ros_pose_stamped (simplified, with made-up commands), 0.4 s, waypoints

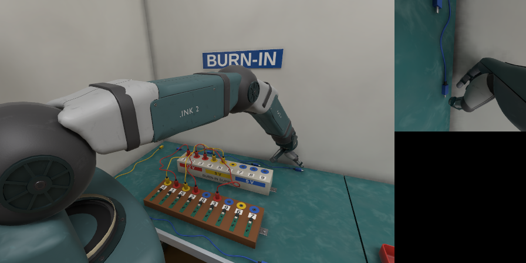R 844 -31 41, 38 -53 -76, 71 69 -14, 14, tips 15 26 124, 15 67 125, 6 43 74. Base. Camera 62 -236 508, 64 66 -39, 70 -71 -6
pose: {position: {x: 0.8438, y: -0.0306, z: 0.0409}, orientation: {x: 0.342, y: 0.873, z: -0.191, w: 0.290}}
gripper: {position: 0.0139}
thumb: {thumb_x: 0.0145, thumb_y: 0.0261, thumb_z: 0.1242}
index: {index_x: 0.0152, index_y: 0.0671, index_z: 0.1252}
middle: {middle_x: 0.0058, middle_y: 0.0429, middle_z: 0.0741}
base: {forward: 0.0000, left: 0.0000, turn_left: 0.000}

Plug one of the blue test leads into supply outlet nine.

pose: {position: {x: 0.8432, y: -0.0319, z: 0.0136}, orientation: {x: 0.342, y: 0.873, z: -0.192, w: 0.290}}
gripper: {position: 0.0133}
thumb: {thumb_x: 0.0147, thumb_y: 0.0261, thumb_z: 0.1242}
index: {index_x: 0.0150, index_y: 0.0671, index_z: 0.1252}
middle: {middle_x: 0.0062, middle_y: 0.0432, middle_z: 0.0739}
